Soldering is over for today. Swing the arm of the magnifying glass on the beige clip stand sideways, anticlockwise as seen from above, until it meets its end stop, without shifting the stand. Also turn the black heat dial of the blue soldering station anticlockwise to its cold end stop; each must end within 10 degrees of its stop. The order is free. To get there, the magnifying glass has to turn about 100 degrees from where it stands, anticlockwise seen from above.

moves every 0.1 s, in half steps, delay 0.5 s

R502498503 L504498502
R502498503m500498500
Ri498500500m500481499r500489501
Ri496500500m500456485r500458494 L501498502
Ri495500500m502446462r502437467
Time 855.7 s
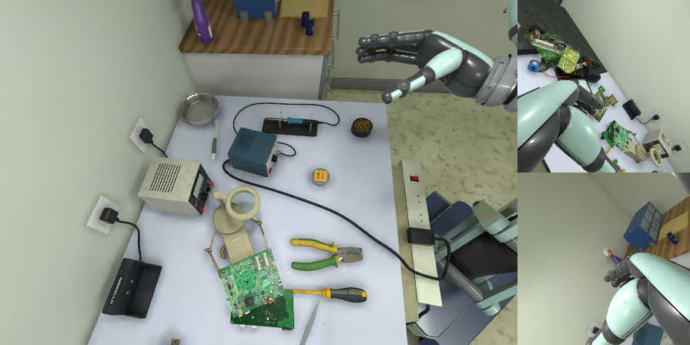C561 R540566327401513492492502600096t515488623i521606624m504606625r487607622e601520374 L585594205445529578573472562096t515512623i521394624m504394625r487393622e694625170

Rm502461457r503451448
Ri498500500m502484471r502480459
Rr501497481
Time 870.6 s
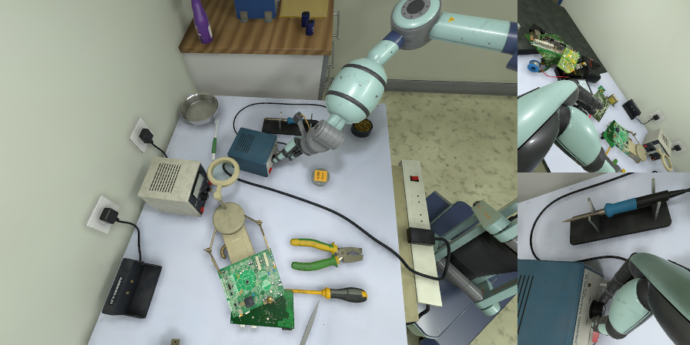C561 R499671357422561484529558576009t515529624i515562625m506544571r490541562e584593394 L585594205445529578573472562096t515512623i521394624m504394625r487393622e694625170

R499496496530500491500r500501498e478510417
R499494498513500498500t501507498i502490497r500501499
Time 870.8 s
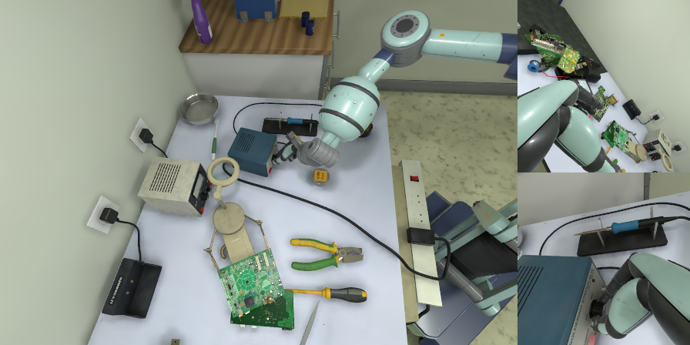C561 R499671357430572505534528590009t515530624i515562626m506544569r490541561e578598384 L585594205445529578573472562096t515512623i521394624m504394625r487393622e694625170

R500494500506500501500t501503499i501497499r500500501
R501496502503500500500t501501500i500501500m500500501e493504466
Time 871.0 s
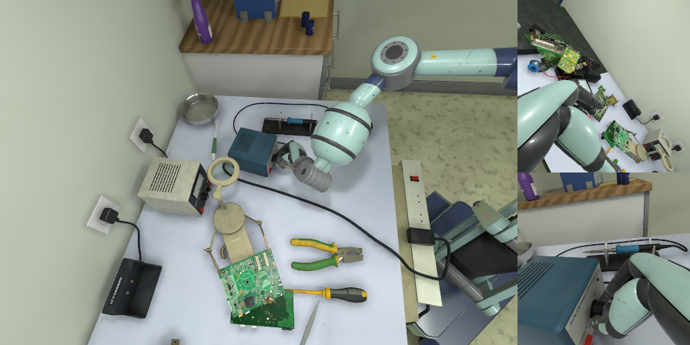C561 R499671356440575530535491593008t515530624i515563626m506544567r490541559e572604371 L585594205445529578573472562096t515512623i521394624m504394625r487393622e694625170

Rt501501500r500499501
Rt501500500i499502500
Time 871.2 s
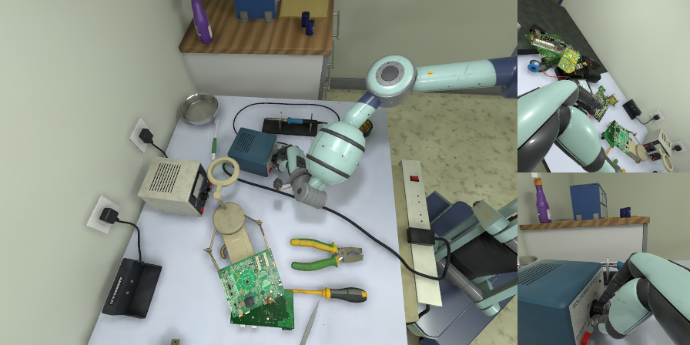C561 R498671356447571545534469589008t515530624i515563626m506544565r490542557e568605361 L585594205445529578573471562096t515512623i521394624m504394625r487393622e694625170

hold
R505500504498500501500t501498500i500503500
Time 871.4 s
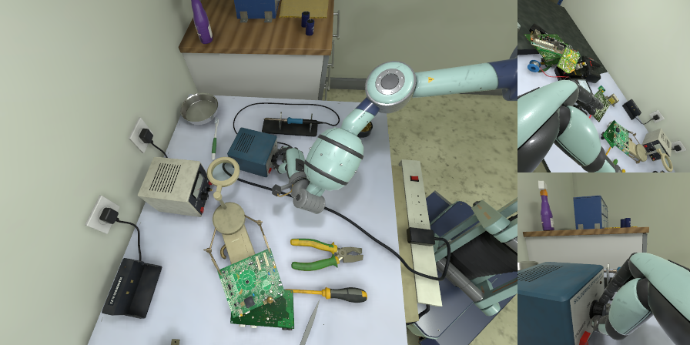C561 R498671356448569550534463587009t514530624i515562625m506544564r490543556e567605358 L585594205445529578573472562096t515512623i521394624m504394625r487393622e694625170

R505498507480500507500t501495500i500506500m500500502r500499502
R506498508457500516500t501494500i500505500r500499505e506476540
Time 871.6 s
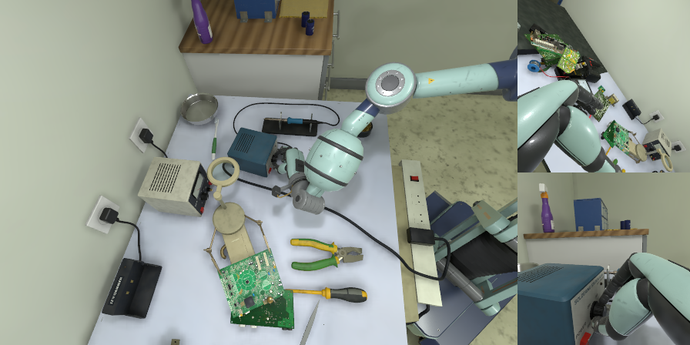C561 R498671356448569550534463586010t514529624i515563625m506544564r490542557e567604357 L585594205445529578573472562096t515512623i521394624m504394625r487393622e694625170

R508500514431500524500t500497500m500497504r500499506
R509502516413500533500t500500501m500500506r500500505
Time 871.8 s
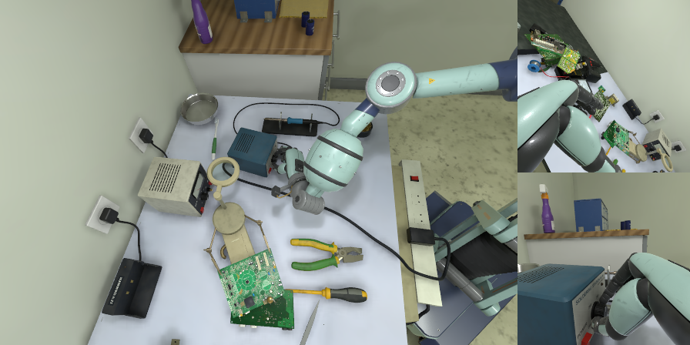C561 R498671356448569550534463586011t514528624i515564626m507544565r490542558e567604357 L585594205445529578573471562096t515512623i521394624m504394625r487393622e694625170

R509502516405500536500m500500506r500500503
R509504513405500536500t500501500i500498500m500501505r500500502
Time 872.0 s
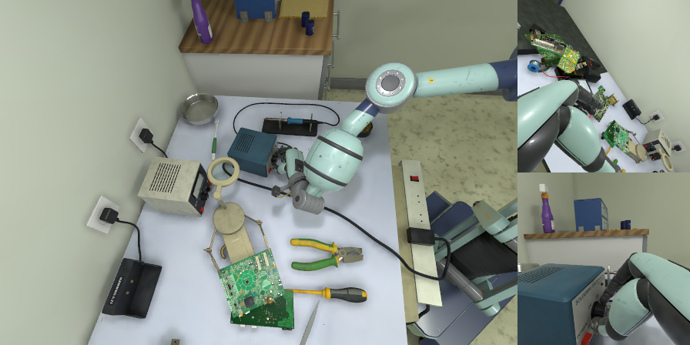C561 R498671356447569548534465587013t515527624i515566626m507544565r490542558e567603360 L585594205445529578573472562096t515512623i521394624m504394625r487393622e694625170

R509504509420500530500t500504500i500495500
R505502507441498520500t500506500i500494500
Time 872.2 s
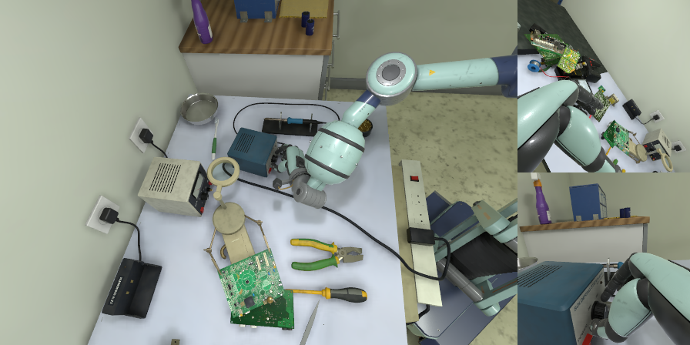C561 R498671356441573534536486592019t515523624i515570625m507544567r490540561e570598370 L585594205445529578573471562096t515512623i521394624m504394625r487393622e694625170

R503500505467498512500i500494500
R502500503486498505500t500505500i500495500
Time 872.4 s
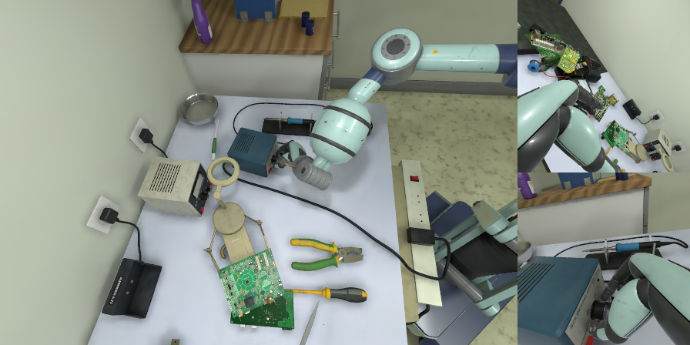C561 R498671356434573515536513592019t515523624i515570626m507542570r490540564e573596377 L585594205445529578573471562096t515512623i521394624m504394625r487393622e694625170

R503500500t500503499i500496499
Rt500507498i501493498m500500498r500500498
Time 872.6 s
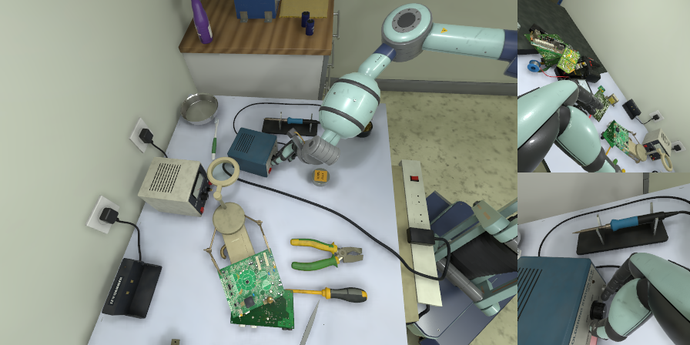C561 R498671357424564491532549581018t515524625i515570626m507543573r490540565e581592390 L585594205445529578573472562096t515512623i521394624m504394625r487393622e694625170

Rt500508497i501492497m500500497r500500497
R501498502502500499500t500509498i501491498m500500497r500500497
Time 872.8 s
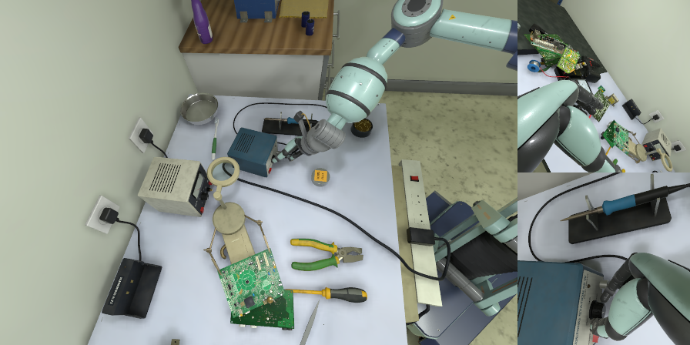C561 R499671357419554477526569568013t515527625i515566626m507543574r490540566e587590397 L585594205445529578573472562096t515512623i521394624m504394625r487393622e694625170

R502496499521500492500m500500497r500500497
R500494497546500485500m500500497r500500497
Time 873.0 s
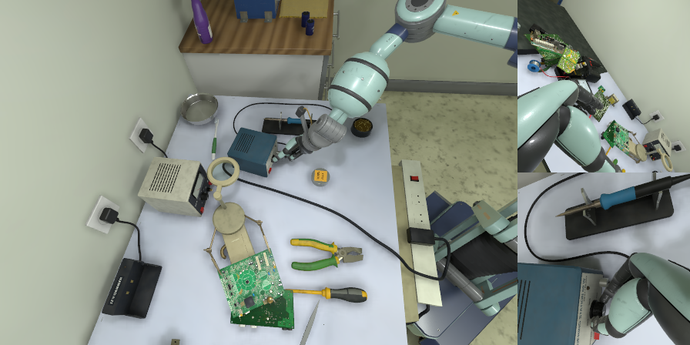C561 R499671357418550473524573563010t515529625i515564626m507543574r490540566e588589398 L585594205445529578573472562096t515512623i521394624m504394625r487393622e694625170

R498494494569500476500t501511497i501491497m500500497r500500497
R496494491586500468500t501512497i502490497m500500497r500501497
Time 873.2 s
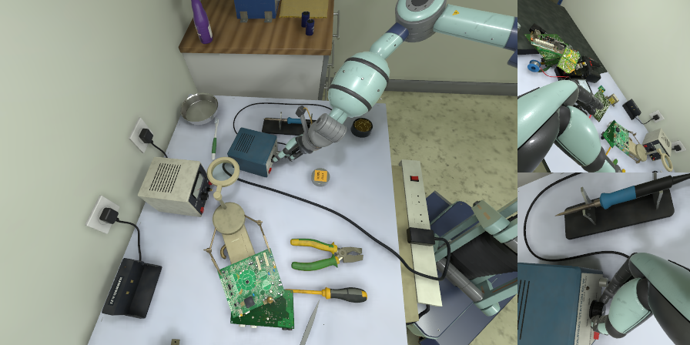C561 R499671357418551473524573564009t515529624i515563625m507543574r490540565e588589398 L585594205445529578573472562096t515512623i521394624m504394625r487393622e694625170

R495494489595500464500m500500497r500501497
R495496489593500465500t501513497m500500497
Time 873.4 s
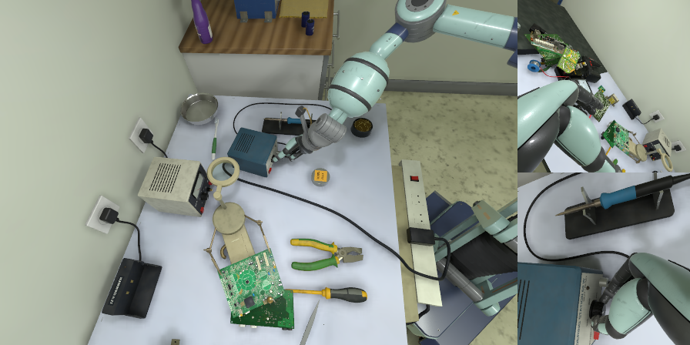C561 R499671357418551473525573564008t515530624i515562625m507543572r490540563e588589398 L585594205445529578573472562096t515512623i521394624m504394625r487393622e694625170

R496496491577502474500m500500497r500501498
R497498492556502482500e470532382
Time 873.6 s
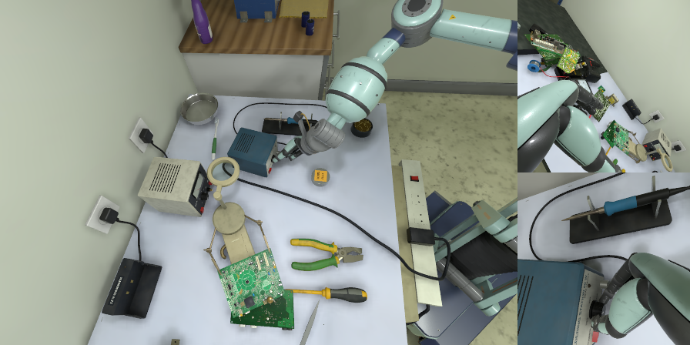C561 R499671357422559482528560575009t515529624i515562626m507543570r490540561e584591394 L585594205445529578573472562096t515512623i521394624m504394625r487393622e694625170

R499498498533500488500t502511497m500501498r500501499e480516413
R500496503515500497500t501509497i501491497
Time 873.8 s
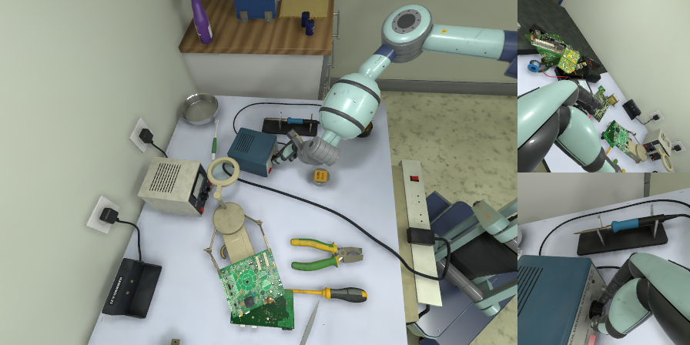C561 R499671356430571503534530589008t515529624i515562625m507544568r490541559e577595384 L585594205445529578573472562096t515512623i521394624m504394625r487393622e694625170

R500496503506500501500t501504499i501496499m499500500
Rt501500500i500501500m500499501
